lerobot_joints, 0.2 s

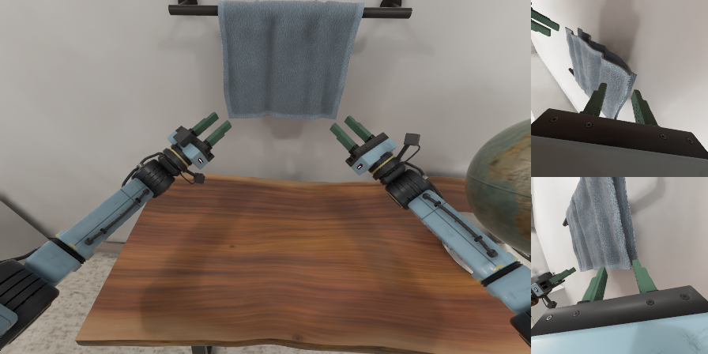R joints 33 31 -39 78 2 26 -136, 619 -153 1027, 70 64 32, 67 -74 0, 46. L joints 31 31 -36 79 -3 25 -133, 616 156 1026, 71 -63 31, 67 75 1, 45. Torso joints 315. Camera 102 5 1350, 71 5 -71, 7 -100 0
{"right_j1.pos": 32.9, "right_j2.pos": 31.3, "right_j3.pos": -39.2, "right_j4.pos": 77.6, "right_j5.pos": 1.9, "right_j6.pos": 26.1, "right_j7.pos": -136.0, "right_grip.pos": 41, "left_j1.pos": 31.0, "left_j2.pos": 30.8, "left_j3.pos": -36.3, "left_j4.pos": 78.6, "left_j5.pos": -3.1, "left_j6.pos": 25.5, "left_j7.pos": -133.0, "left_grip.pos": 41, "t1.pos": 315.4}

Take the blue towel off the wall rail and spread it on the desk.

{"right_j1.pos": 36.9, "right_j2.pos": 29.2, "right_j3.pos": -40.8, "right_j4.pos": 71.6, "right_j5.pos": 1.0, "right_j6.pos": 27.9, "right_j7.pos": -134.6, "right_grip.pos": 41, "left_j1.pos": 35.1, "left_j2.pos": 27.9, "left_j3.pos": -37.8, "left_j4.pos": 71.9, "left_j5.pos": -4.1, "left_j6.pos": 27.6, "left_j7.pos": -132.2, "left_grip.pos": 41, "t1.pos": 315.4}
